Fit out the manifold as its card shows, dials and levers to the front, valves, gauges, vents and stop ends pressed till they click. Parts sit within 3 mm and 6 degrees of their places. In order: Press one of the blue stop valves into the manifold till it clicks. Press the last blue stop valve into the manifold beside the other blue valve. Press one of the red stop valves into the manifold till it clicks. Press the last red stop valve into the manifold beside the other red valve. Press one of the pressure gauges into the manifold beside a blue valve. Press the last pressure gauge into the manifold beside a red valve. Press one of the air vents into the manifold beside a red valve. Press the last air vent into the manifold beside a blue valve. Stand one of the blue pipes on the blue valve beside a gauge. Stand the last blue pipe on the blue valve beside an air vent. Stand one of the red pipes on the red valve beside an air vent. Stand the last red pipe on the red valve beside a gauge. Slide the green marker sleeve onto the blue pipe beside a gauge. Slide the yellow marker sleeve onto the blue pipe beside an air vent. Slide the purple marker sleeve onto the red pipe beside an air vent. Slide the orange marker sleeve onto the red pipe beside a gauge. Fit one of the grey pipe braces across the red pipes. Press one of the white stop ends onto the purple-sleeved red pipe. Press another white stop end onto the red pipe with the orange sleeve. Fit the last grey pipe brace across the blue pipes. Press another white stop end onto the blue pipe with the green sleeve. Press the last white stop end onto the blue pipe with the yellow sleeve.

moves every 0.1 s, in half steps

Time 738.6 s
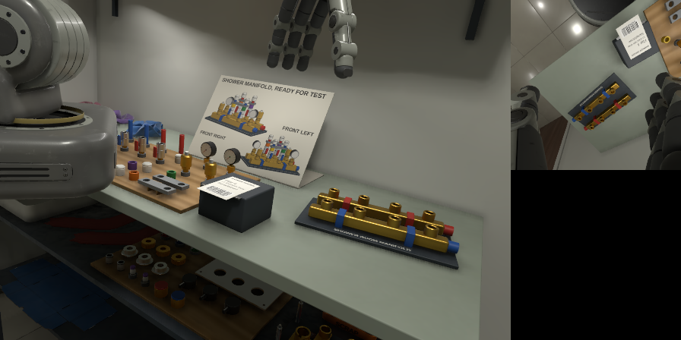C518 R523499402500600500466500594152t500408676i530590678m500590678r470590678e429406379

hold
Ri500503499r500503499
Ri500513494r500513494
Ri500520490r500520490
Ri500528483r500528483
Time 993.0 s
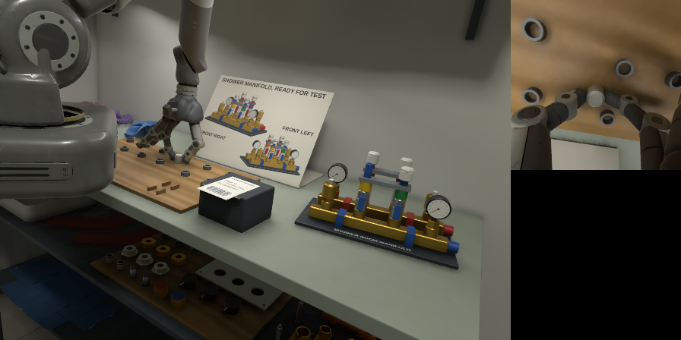C518 R452575508495600495408497539021t500476675i530619662m500520677r470621660e467441439

Rt500516494i500494505m500477491r500491507
Rt500515495i500493505r500493505
Ri500493505r500495504
R502496498i500494504r500498501
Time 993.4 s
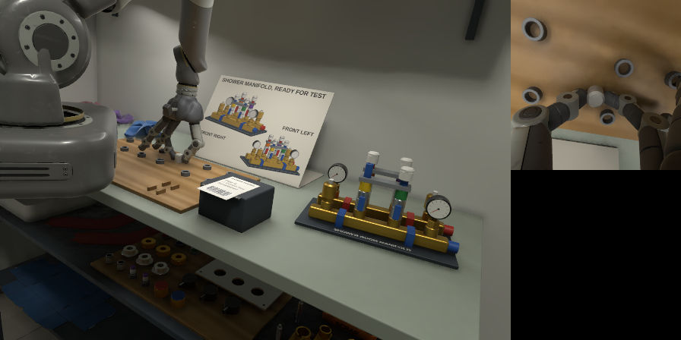C518 R452575508495600495408497539018t500477675i530611668m500519676r470608671e467440439

R507480493i500493504
R519464485500502500500
R542456468500506500500i500493504r500503498
R562456454500510500500i500493504
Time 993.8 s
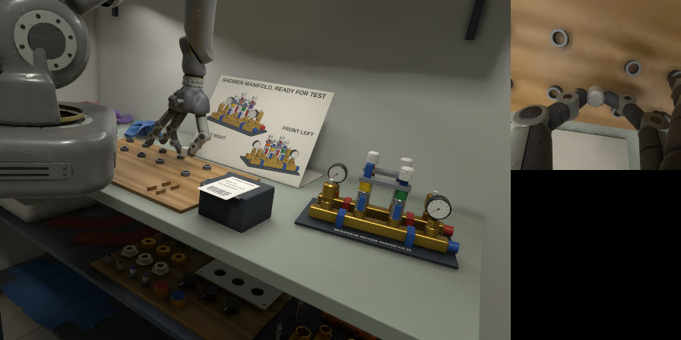C518 R459567503495600495409498541018t500477675i530604672m500519676r470604673e467436433

R574460445500514502500
R578464442498516502500
R581466440498518502500i500497501
R583468441500518500500
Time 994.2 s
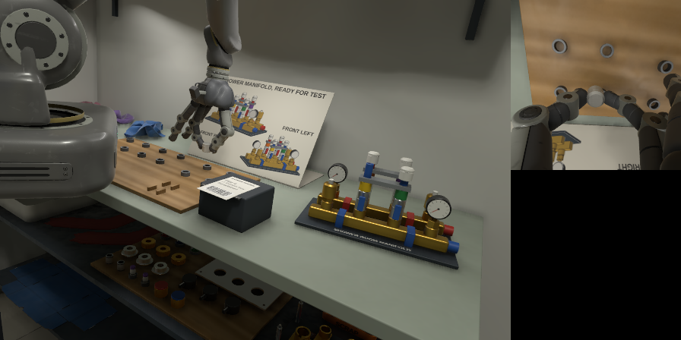C518 R476559490493600496415497553018t500477675i530598675m500519676r470605672e471428419

R583472439500518500500i500498501r500503498
R583472441498520500500i500497501
R581472440498522500500
R581472440500522500500
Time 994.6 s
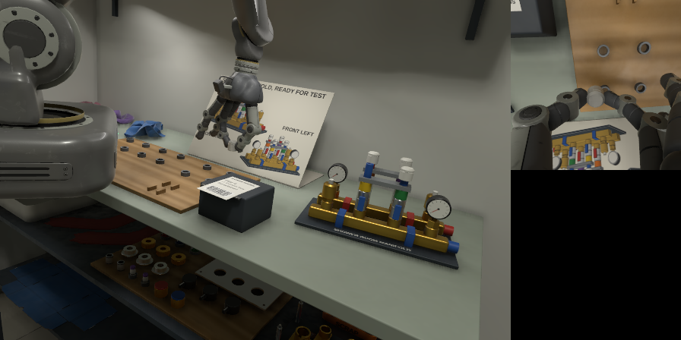C518 R494553477493600497424496565018t500477675i530595676m500519676r470605672e472423407

R583474439500522502500
R583474439498522502500
R583474441498522500500
R581472440500522500500
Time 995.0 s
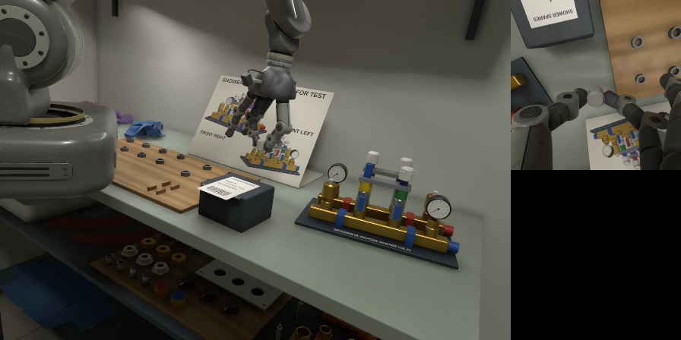C518 R512547463492600499437496577018t500477675i530595676m500519676r470605672e473421398

R583472439500520500500
R583472439500520500500
R581472440498522500500
R581472440498522500500
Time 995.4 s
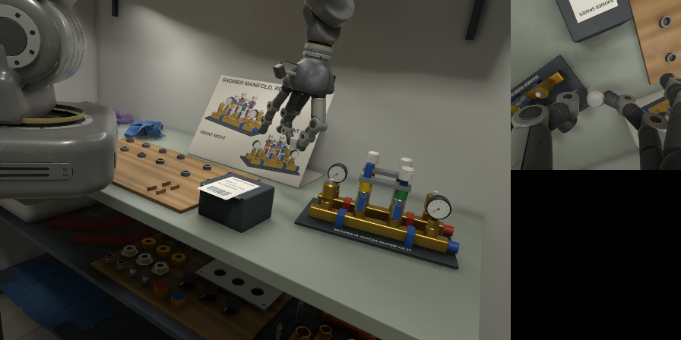C518 R531540450492600500450496587018t500478675i530595676m500519676r470605672e475421392

R581474440500520500500
R583476439500518500500
R583478439500518500500
R583480441500518500500
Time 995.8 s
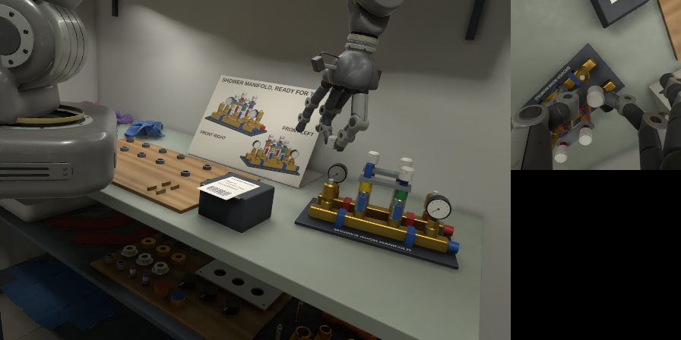C518 R547535438491600502462495592018t500478675i530595676m500519676r470605672e479423387

R581486440500516498500
R574494445500514498500
R553508460
R532520477498502500500
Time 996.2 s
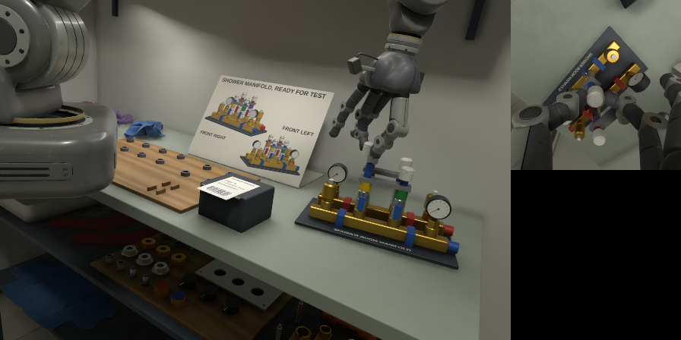C518 R563535426491600503471495595018t500478675i530595676m500519676r470605672e486428384

R514516490
hold
hold
hold
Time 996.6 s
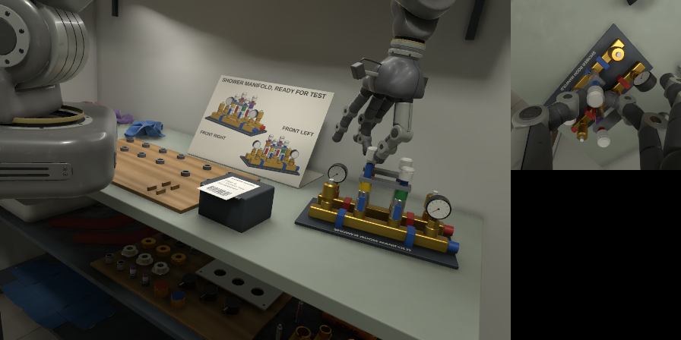C518 R564536425492600502471496596018t500478675i530595676m500519676r470605672e488429384

R500502502
R500504502
R500508500
R500510500
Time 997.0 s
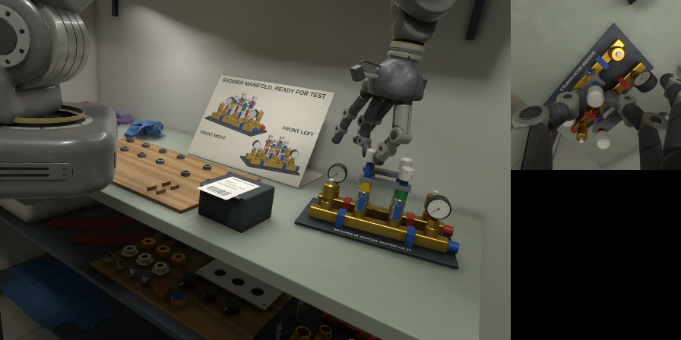C518 R564538425492600502471496596018t500478675i530595676m500519676r470605672e488429384

R500510500
R500510500
R500512500
R500512500
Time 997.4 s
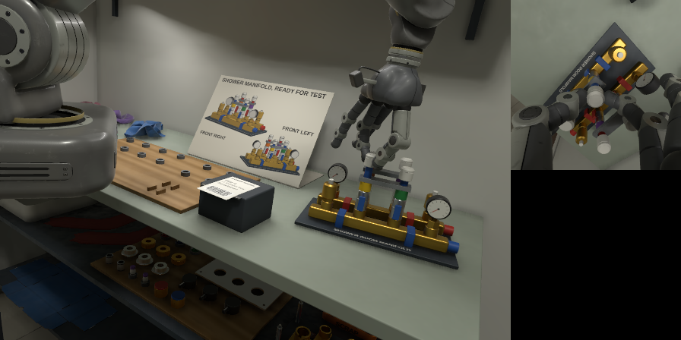C518 R564540425492600502471496596018t500478675i530595676m500519676r470605672e489430384

R500510500
R500510500
R500510500
R500510500
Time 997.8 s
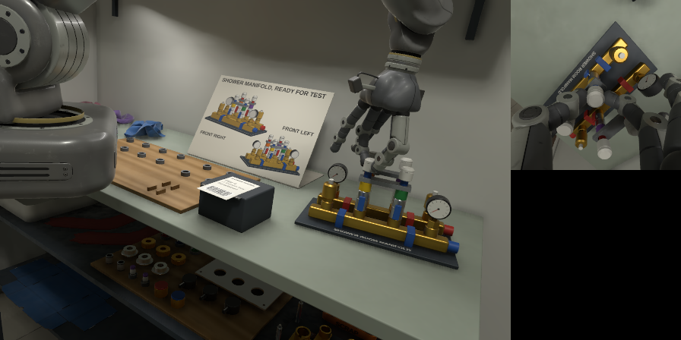C518 R564542425492600502471496596018t500478675i530595676m500519676r470605672e490431384

R500510500
R500512500
R500514500
hold
hold
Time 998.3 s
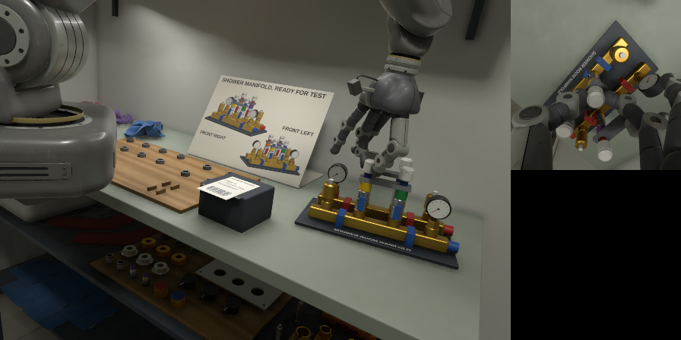C518 R564543425492600502471496596018t500478675i530595676m500519676r470605672e490431384

R498508500
R498502500t500510497m500484495r500502499
R500502500t500504499m500494499r500501500
Rt500499500m500501500
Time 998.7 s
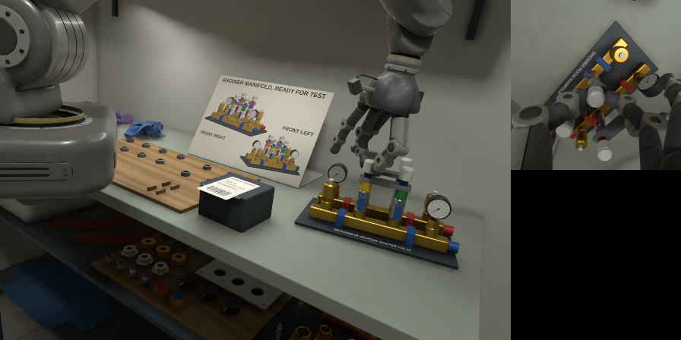C518 R564543425492600502471496596019t500477675i530595676m500520677r470606672e490431384

Rt500498500m500502500
Rt500497500m500502499
hold
R498496500t500496500i500502499m500503500r500502499
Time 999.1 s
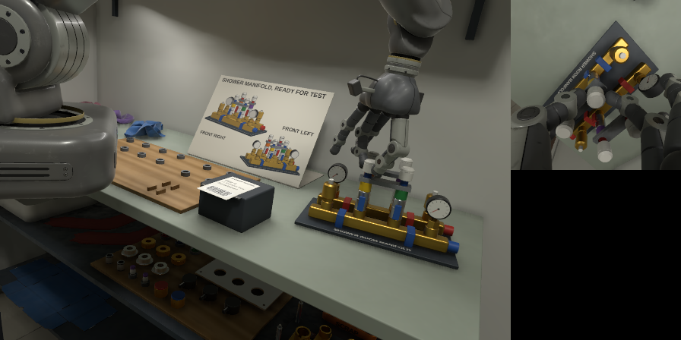C518 R564544425492600502471496596024t500475675i530595676m500522676r470605672e490431384

R496478499i500504498r500503498
R491460494t500496500i500515492m500504501r500508494
R465452478500500498500i500520488m500504501r500509494
R439454462499500496500t500495501i500519488m500506501r500510493
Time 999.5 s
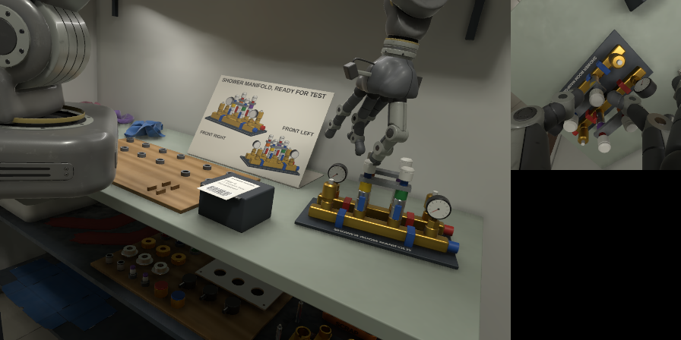C518 R559535422493600502471496596033t500471675i530611667m500527677r470613667e485426382

R421462452499500494500t500487501i500515489m500514501r500511491
R415474450499500494500t500479501i500510493m500521501r500508493
R415484450497500495500t500474500i500507495m500526500r500505496
R421488452497500495500t500471500m500527500r500503497
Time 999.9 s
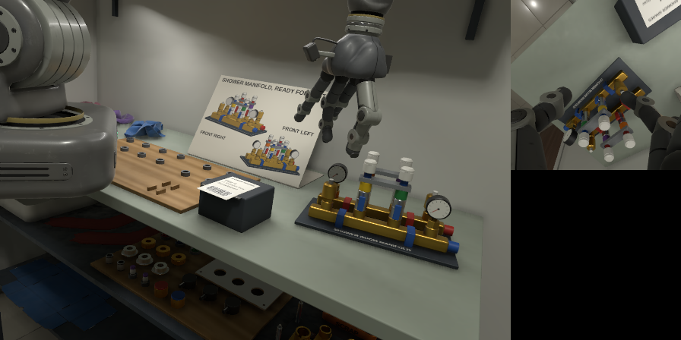C518 R540530411499600501471499596077t500450676i530624657m500550678r470619662e464414379

R439498464i500501499m500520500r500505496
R458506475i500501499r500505496
R480506487r500508493
Rr500505496
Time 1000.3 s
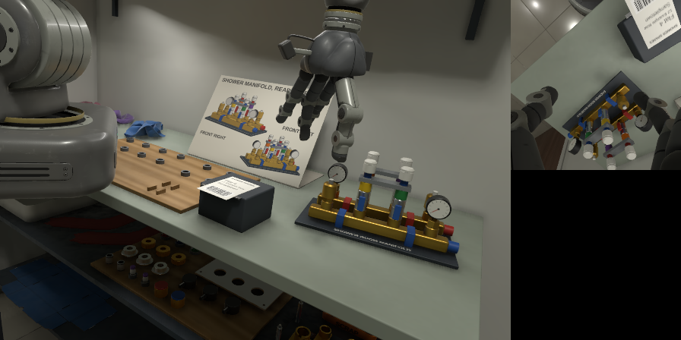C518 R533530406500600501471499596109t500433676i530623659m500565679r470624658e453410378

R500500500
R502500500500500500500
R500500500
hold
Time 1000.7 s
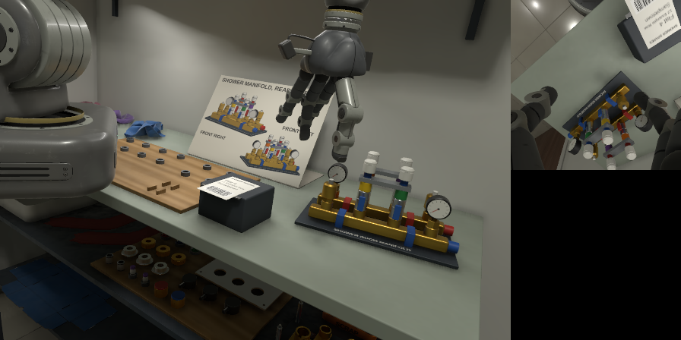C518 R533530406500600501471499596109t500433676i530623658m500566679r470625657e453410378

R500500500
hold
hold
hold
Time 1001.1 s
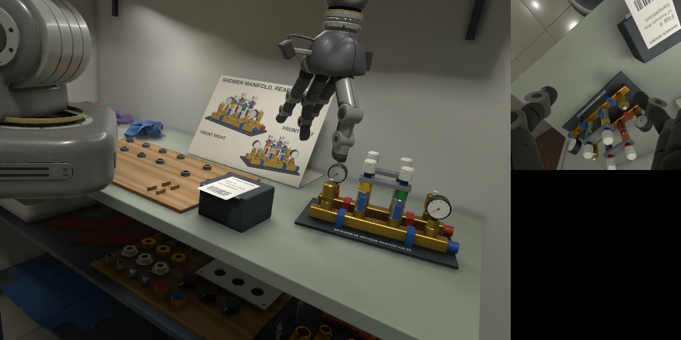C518 R533530406500600500471499596109t500433676i530623658m500566679r470625657e453410378

hold
hold
hold
hold
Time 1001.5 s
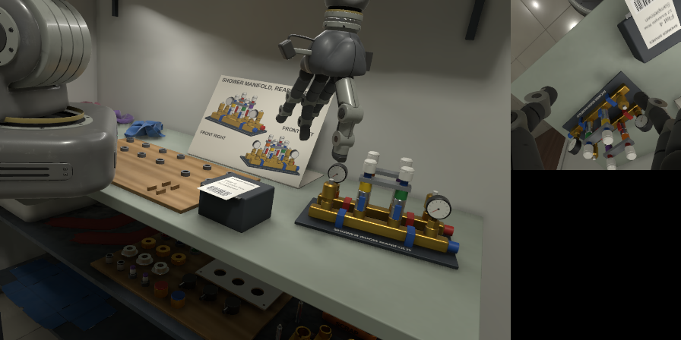C518 R533530406500600500471499596109t500433676i530623658m500566679r470625657e453410378

done
